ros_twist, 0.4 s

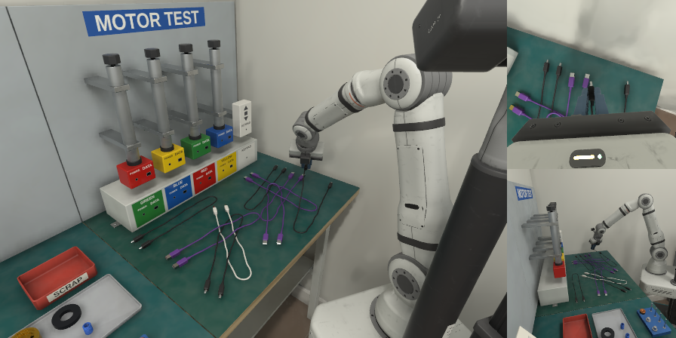R 601 11 85, 43 -27 -86, -53 -85 1, 11. Base. Camera -269 484 616, 83 -26 -49, -30 -95 0

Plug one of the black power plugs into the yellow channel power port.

twist: {linear: {x: 0.079, y: 0.233, z: 0.000}, angular: {x: 0.00, y: -0.01, z: 1.05}}
gripper: {position: 0.000}
cmd_vel: {linear: {x: 0.000, y: 0.000}, angular: {z: 0.000}}
